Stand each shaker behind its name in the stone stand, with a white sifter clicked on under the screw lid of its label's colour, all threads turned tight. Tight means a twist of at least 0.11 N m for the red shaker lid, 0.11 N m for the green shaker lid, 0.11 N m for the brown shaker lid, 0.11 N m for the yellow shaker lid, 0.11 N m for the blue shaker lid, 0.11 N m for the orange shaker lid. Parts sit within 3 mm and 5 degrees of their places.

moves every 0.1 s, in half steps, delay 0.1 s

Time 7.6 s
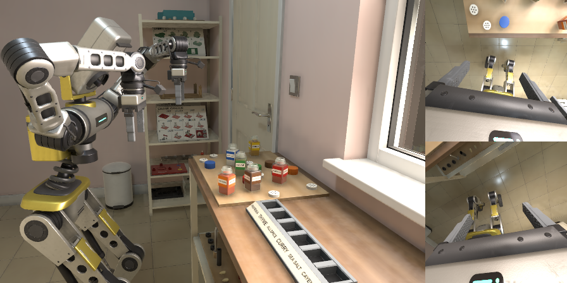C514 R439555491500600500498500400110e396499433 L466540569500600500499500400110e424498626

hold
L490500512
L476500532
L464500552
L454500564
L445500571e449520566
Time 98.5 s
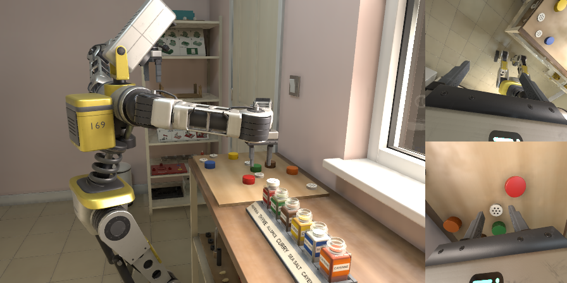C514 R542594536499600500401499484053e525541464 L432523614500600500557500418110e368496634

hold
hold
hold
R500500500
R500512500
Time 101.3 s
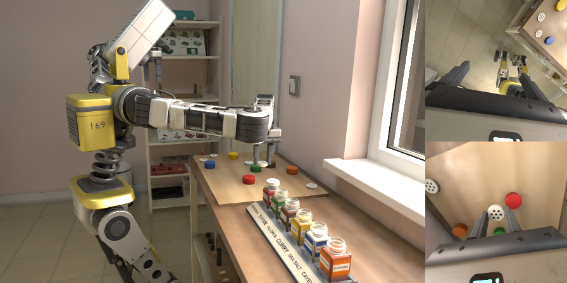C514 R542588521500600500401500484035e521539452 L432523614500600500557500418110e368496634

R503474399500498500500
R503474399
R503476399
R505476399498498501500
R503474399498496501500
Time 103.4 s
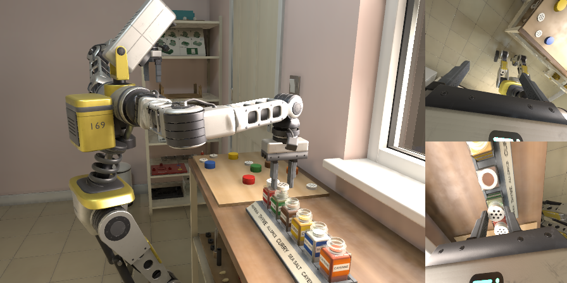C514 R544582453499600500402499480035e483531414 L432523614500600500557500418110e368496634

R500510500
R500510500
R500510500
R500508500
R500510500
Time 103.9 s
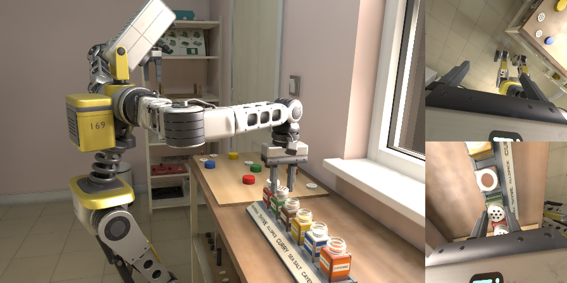C514 R544584452499600500402499480035e483531414 L432523614500600500557500418110e368496634

R500514500
R500518500
R500522500
R500524500
R502502499500500500500
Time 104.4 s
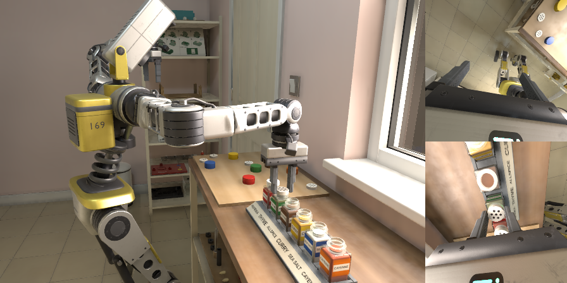C514 R544585452500600500402500480035e483531414 L431523614500600500557500418110e368496634

R500502500
R500502500
R500502500500500500500
R500502500
hold
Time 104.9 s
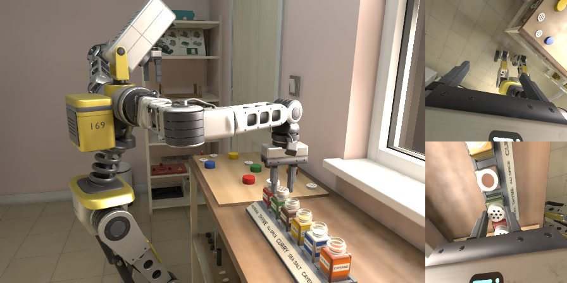C514 R544585452500600500402500480035e483531414 L432523614500600500557500418110e368496634

R498502499500500500518
hold
hold
hold
R499496502
R499478502
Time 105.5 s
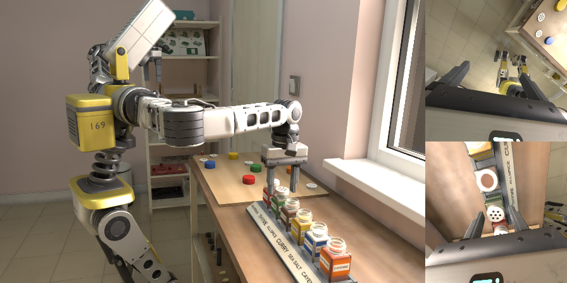C514 R544585452500600500402500480053e483531414 L432523614500600500557500418110e368496634

R500460508
R498458535499500502500
R495468565
R495488588
R494506596
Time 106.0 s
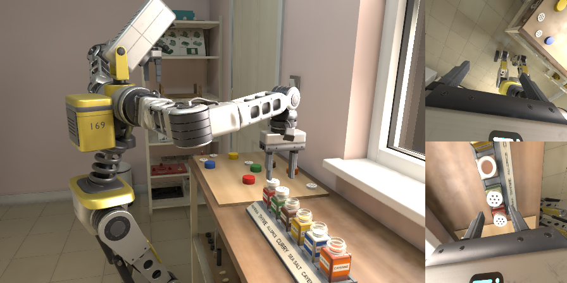C514 R543577460499600500402499480053e487531416 L432522614500600500557500418110e368496634

R494514598500502500500
R493516600
R491518600
R491518600
R494518598502502501500
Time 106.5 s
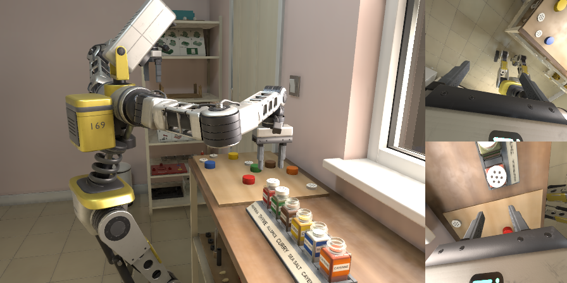C514 R541580488499600499402499481053e504534427 L432523614500600500557500418110e368496634

R494518598e554508564
R494518598
R493516600501502498500
R491518600
R494516598
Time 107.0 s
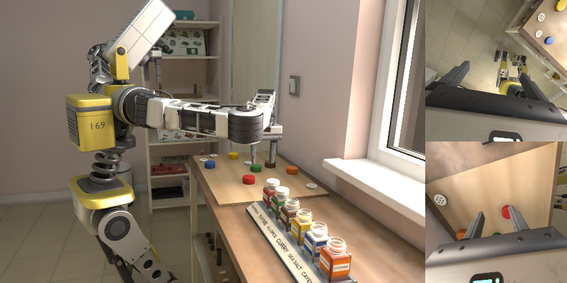C514 R540585515499600500402499482053e519538447 L432523614500600500557500418110e368496634

R494516598
R492518598
R492518598500502500500
R494518598
R494518598
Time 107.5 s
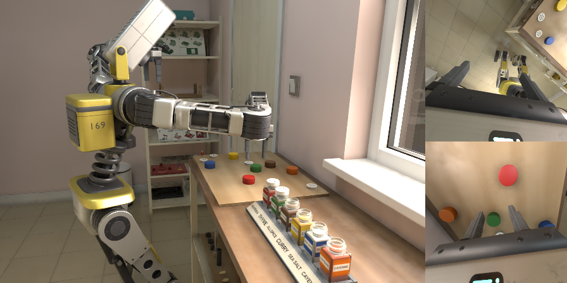C514 R538589543499600499401499483053e527541472 L432523614500600500557500418110e368496634

R492516598
R494514590
R496514578502502499500
R497510560
R498506543
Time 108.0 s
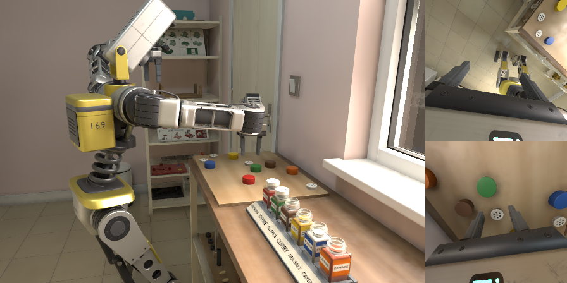C514 R536594568499600500401499484053e526543497 L432523614500600500557500418110e368496634

R499502523
hold
hold
hold
R500522500
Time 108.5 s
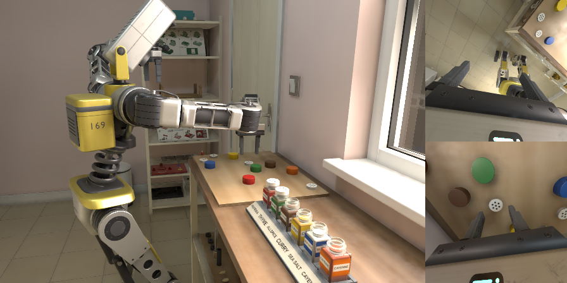C514 R536595574499600500401499485053e524543503 L432523614500600500557500418110e368496634

R500542500
R500546500
R500538500
R500528500
R500516500
